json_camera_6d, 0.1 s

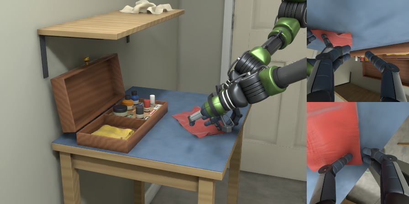R 257 83 1385, 3 81 58, 93 -24 28, 24, tips 0 -21 145, 12 20 147, -12 20 146. L 151 62 1252, -33 41 85, -89 15 -42, 34, tips 0 26 146, 12 -25 147, -12 -25 147. Base. Camera 559, 0 -94 -33
{"right": {"position": [0.257, 0.083, 1.385], "rotation": [-0.362, -0.535, 0.763, 0.931, -0.235, 0.278], "gripper": 0.024, "thumb": [0.000, -0.021, 0.145], "index": [0.012, 0.020, 0.147], "middle": [-0.012, 0.020, 0.146]}, "left": {"position": [0.151, 0.062, 1.252], "rotation": [0.300, 0.898, -0.321, -0.894, 0.148, -0.423], "gripper": 0.034, "thumb": [0.000, 0.026, 0.146], "index": [0.012, -0.025, 0.147], "middle": [-0.012, -0.025, 0.147]}, "base": [0.000, 0.000, 0.000]}

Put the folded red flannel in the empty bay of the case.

{"right": {"position": [0.256, 0.083, 1.385], "rotation": [-0.363, -0.535, 0.763, 0.931, -0.236, 0.278], "gripper": 0.017, "thumb": [0.000, -0.017, 0.145], "index": [0.012, 0.015, 0.147], "middle": [-0.012, 0.016, 0.146]}, "left": {"position": [0.151, 0.062, 1.252], "rotation": [0.300, 0.898, -0.320, -0.894, 0.148, -0.423], "gripper": 0.034, "thumb": [0.000, 0.026, 0.146], "index": [0.012, -0.025, 0.147], "middle": [-0.012, -0.025, 0.147]}, "base": [0.000, 0.000, 0.000]}
